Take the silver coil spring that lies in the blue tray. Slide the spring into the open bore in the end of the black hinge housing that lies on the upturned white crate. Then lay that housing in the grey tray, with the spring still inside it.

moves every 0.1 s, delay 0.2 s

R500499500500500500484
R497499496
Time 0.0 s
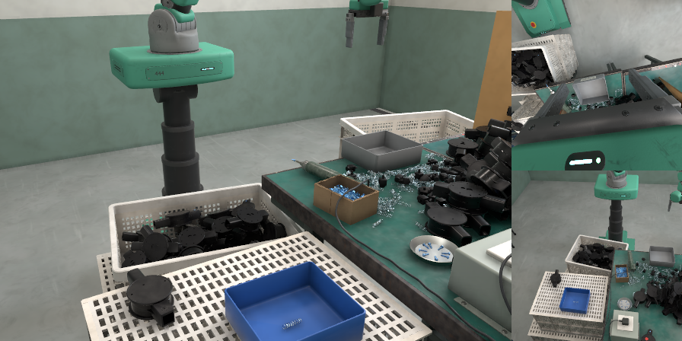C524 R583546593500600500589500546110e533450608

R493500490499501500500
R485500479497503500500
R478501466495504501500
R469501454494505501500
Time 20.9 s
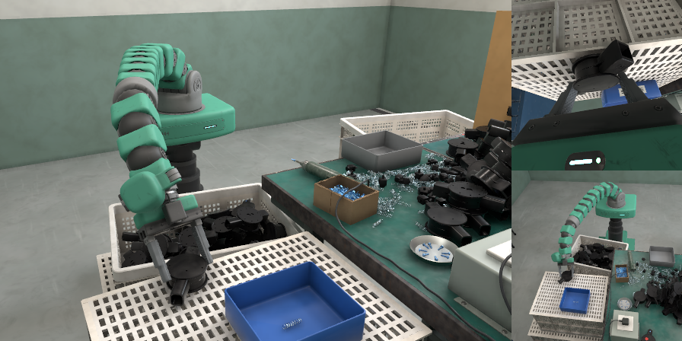C524 R470621414540577450578501563075e430558504

R500500501500493500515e500508495
R500497501e501498497
R500497500
R500494501
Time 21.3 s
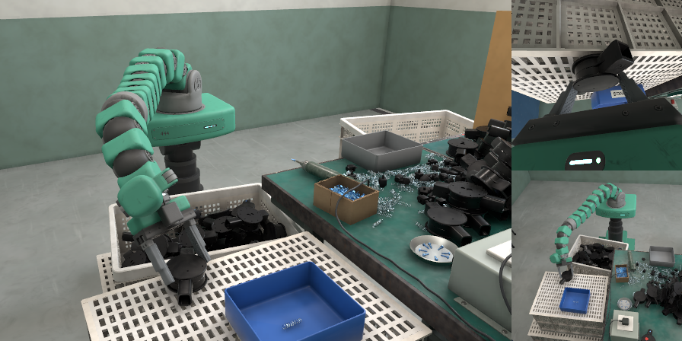C524 R470621414548576457566501575085e427568502

Re500493500
hold
hold
hold
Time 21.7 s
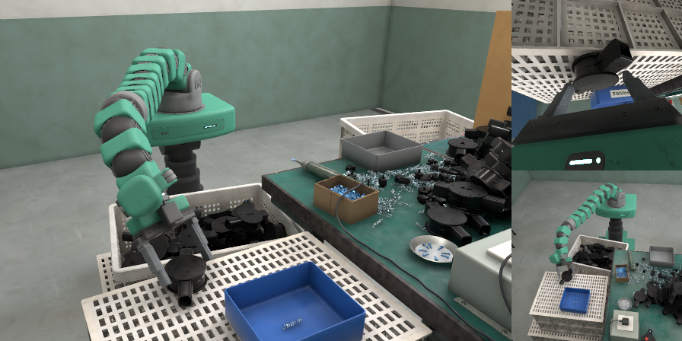C524 R470621414548577458566500576090e427567502

hold
hold
R500493500
R501486500500500499460
R507479500499501499460
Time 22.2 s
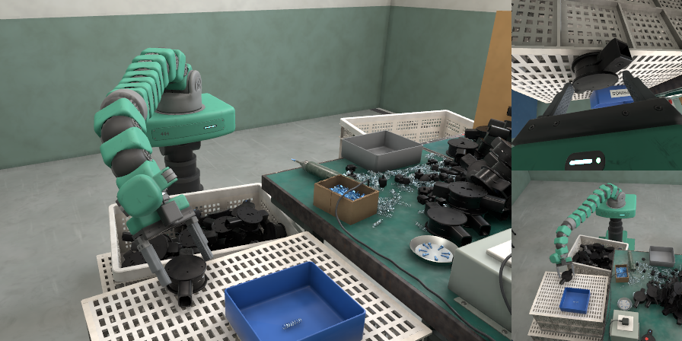C524 R470621414548577458566500576090e428566502

R515476500498503499460
R530475499496506497490
R542477497494508495490
R556483496492511494490
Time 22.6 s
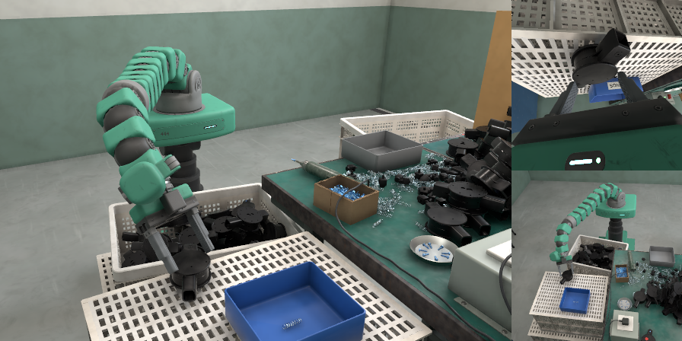C524 R473614414548575456567501574074e429560502

R562489496491513494500
R568489496490513493500
R564491496490513493500
R559492496491512493500
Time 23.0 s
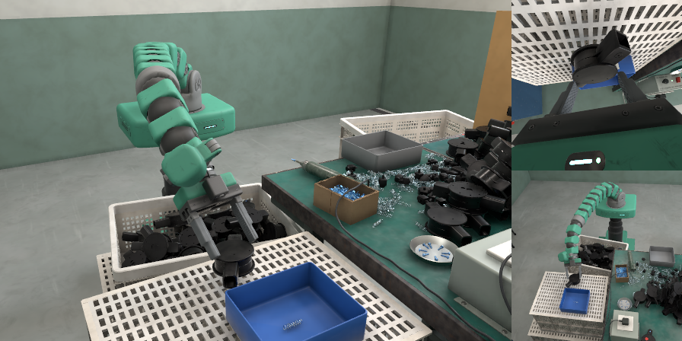C524 R495607412546566441577502563074e445550506

R551490497491510494500
R536493498494507495500
R525495500496505497500
R511496500
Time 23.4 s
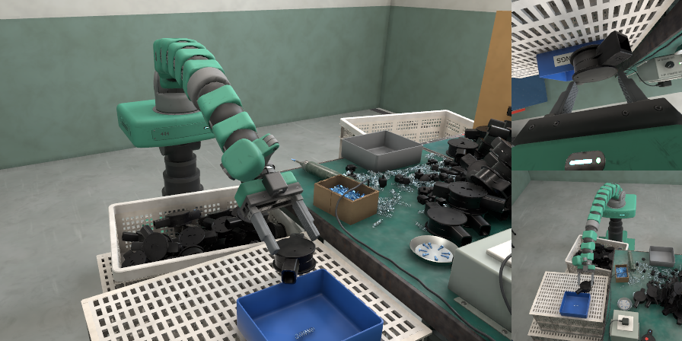C524 R519604410542554427587501550074e469549511

hold
R500497501499500500500
hold
hold
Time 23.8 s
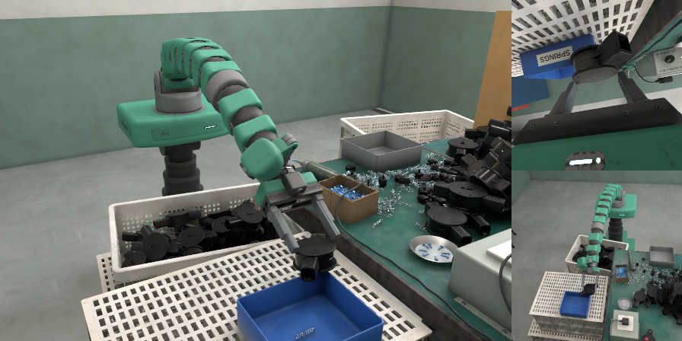C524 R526603409540550423589500546074e477550512

R498498502500499500500
R497497504501498500500
R495496507501497501500e486497500
R492497509502496502500
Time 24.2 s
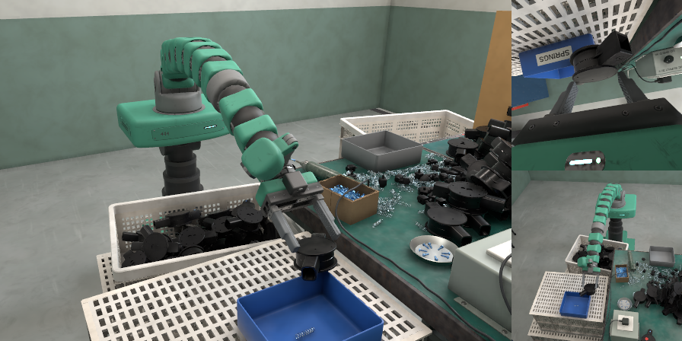C524 R526603410540550423589501547074e476550512

R487497511503494502500
R482498512503493502500
R475500511504492502500
R471500509504492502500
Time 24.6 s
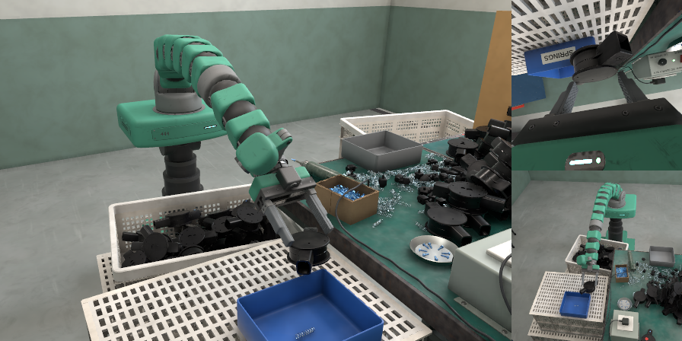C524 R522602413543553426586502551074e470547513

R467500505503492501500
R463503503503492501500
R460502500503493501500
R461502499503493501500
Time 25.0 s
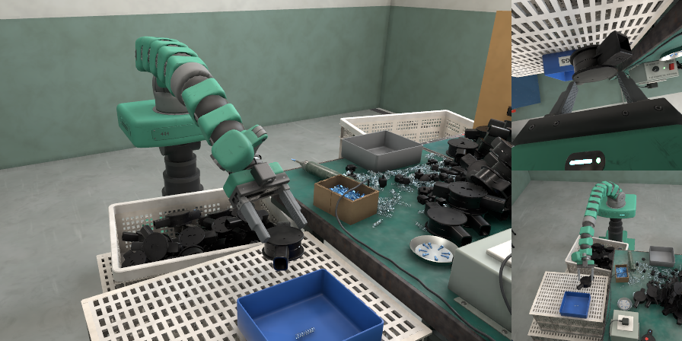C524 R511603417548557433580502560074e454549513

R460503499503493502500
R460505499503493502500
R461503499502494501500
R463507499502494501500
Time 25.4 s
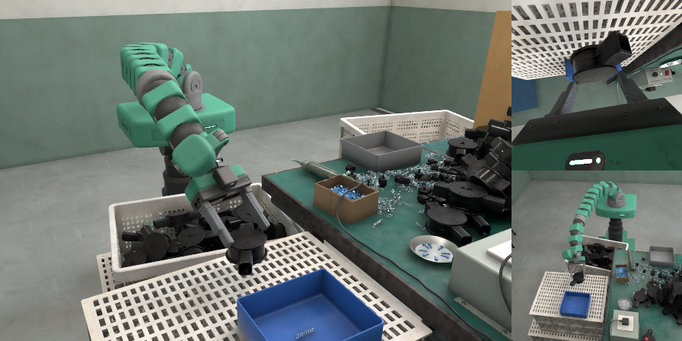C524 R495605417552562441574501567074e437555510

R467508498502495501500
R471511496501497501500e480514495
R478513496501498500500
R482513496e489507496
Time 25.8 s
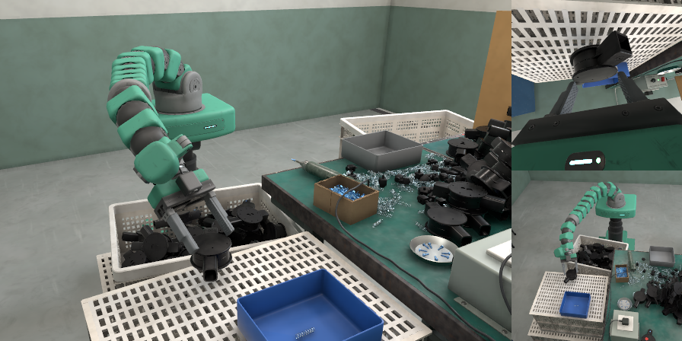C524 R480607416556564447568501573074e424563508

R486513497500499500500e492507497
R491511499e495502498
R494508498e498499498
R497506499
